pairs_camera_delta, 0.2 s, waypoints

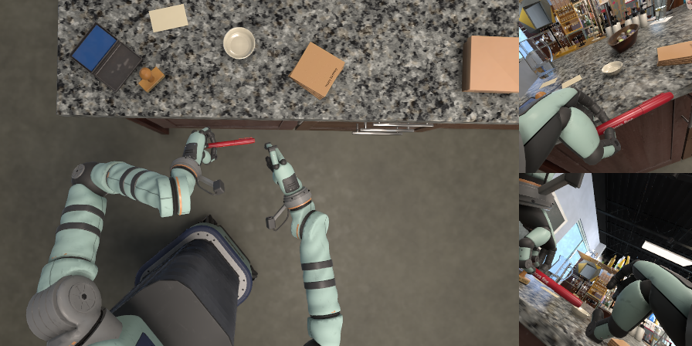R 15 -52 842, -47 -72 50, -7 -54 -84, 22, tips 13 15 91, 14 64 92, 5 37 62. L -107 -70 867, 38 -10 92, 16 99 4, 2, tips 15 -26 90, 16 -45 92, 6 -37 54. Camera 927, 2 0 -100

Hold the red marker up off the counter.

R: position x=-4 y=-1 z=+5 rotation rx=+0.0 ry=+0.0 rz=+0.1 grip=-1 thumb thumb_x=+0 thumb_y=+0 thumb_z=+0 index index_x=+0 index_y=+0 index_z=+0 middle middle_x=+0 middle_y=+0 middle_z=+0 | L: position x=+1 y=+27 z=-8 rotation rx=-0.2 ry=-0.4 rz=+0.5 grip=-2 thumb thumb_x=+1 thumb_y=-7 thumb_z=-3 index index_x=+1 index_y=+6 index_z=-3 middle middle_x=+0 middle_y=-1 middle_z=-1
